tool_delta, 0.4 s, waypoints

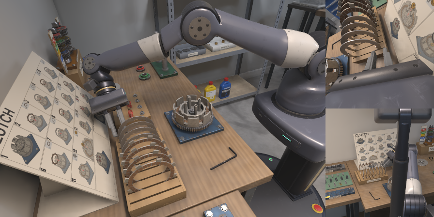R -164 407 410, 31 64 -70, -94 12 -31, 22. Base. Camera 1344, -5 63 78, 100 8 0

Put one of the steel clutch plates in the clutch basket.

R509501511500499500500 B500500500
